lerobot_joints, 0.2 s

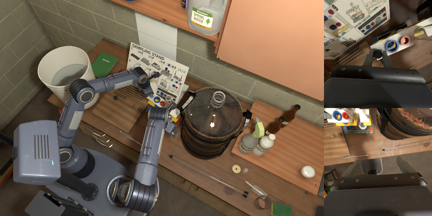R joints -20 0 -3 101 -23 76 24, 392 -215 362, 17 -1 -98, -6 -100 0, 109. L joints -24 53 -7 65 -11 57 -14, 613 16 189, 17 -13 -98, -62 -79 0, 27. Torso joints 579. Base. Camera 8 -456 1448, 39 25 -89, 51 -86 -2
{"right_j1.pos": -20.3, "right_j2.pos": -0.3, "right_j3.pos": -3.0, "right_j4.pos": 101.3, "right_j5.pos": -23.4, "right_j6.pos": 76.2, "right_j7.pos": 23.8, "right_grip.pos": 99, "left_j1.pos": -23.6, "left_j2.pos": 52.9, "left_j3.pos": -7.0, "left_j4.pos": 65.3, "left_j5.pos": -11.3, "left_j6.pos": 57.0, "left_j7.pos": -14.4, "left_grip.pos": 24, "t1.pos": 578.9, "forward.pos": 0.0, "left.pos": 0.0, "turn_left.pos": 0.0}

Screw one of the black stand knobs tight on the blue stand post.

{"right_j1.pos": -20.3, "right_j2.pos": -0.2, "right_j3.pos": -3.0, "right_j4.pos": 101.3, "right_j5.pos": -23.4, "right_j6.pos": 76.2, "right_j7.pos": 23.8, "right_grip.pos": 99, "left_j1.pos": -23.5, "left_j2.pos": 53.3, "left_j3.pos": -7.0, "left_j4.pos": 65.3, "left_j5.pos": -11.3, "left_j6.pos": 56.8, "left_j7.pos": -14.5, "left_grip.pos": 0, "t1.pos": 578.8, "forward.pos": -0.1, "left.pos": -0.1, "turn_left.pos": 0.0}
